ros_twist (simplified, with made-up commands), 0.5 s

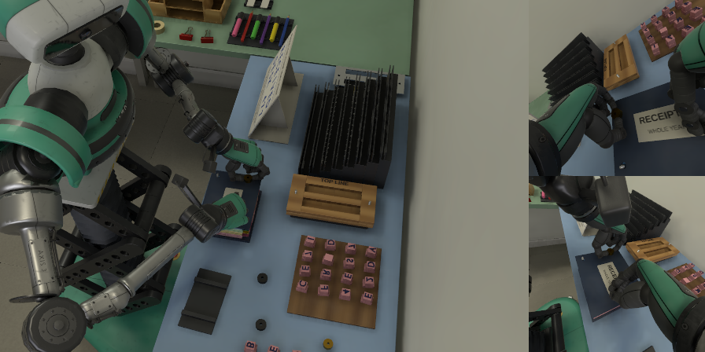R 333 -47 79, -30 30 -91, 70 71 1, 0, tips 16 41 124, 23 50 125, 6 48 123, -10 41 61, -22 40 55. L 374 74 64, 1 0 -100, -97 -25 -1, 8, tips 18 -30 106, 18 -62 107, 6 -43 73, -10 -40 65, -21 -39 58. Base. Camera 562 -761 1184, -11 60 -79, 98 18 0

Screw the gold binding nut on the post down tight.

right_twist: {linear: {x: 0.000, y: 0.000, z: 0.000}, angular: {x: 0.00, y: 0.00, z: 0.00}}
right_gripper: {position: 0.001}
right_thumb: {thumb_x: 0.000, thumb_y: 0.000, thumb_z: 0.000}
right_index: {index_x: 0.000, index_y: 0.000, index_z: 0.000}
right_middle: {middle_x: 0.000, middle_y: 0.000, middle_z: 0.000}
right_ring: {ring_x: 0.000, ring_y: 0.000, ring_z: 0.000}
right_little: {little_x: 0.000, little_y: 0.000, little_z: 0.000}
left_twist: {linear: {x: 0.002, y: -0.001, z: 0.000}, angular: {x: 0.01, y: 0.02, z: -0.83}}
left_gripper: {position: 0.000}
left_thumb: {thumb_x: 0.001, thumb_y: 0.000, thumb_z: 0.001}
left_index: {index_x: 0.000, index_y: -0.001, index_z: 0.001}
left_middle: {middle_x: 0.000, middle_y: 0.000, middle_z: -0.009}
left_ring: {ring_x: 0.000, ring_y: 0.000, ring_z: -0.008}
left_little: {little_x: 0.000, little_y: 0.000, little_z: -0.006}
cmd_vel: {linear: {x: 0.000, y: 0.000}, angular: {z: 0.000}}
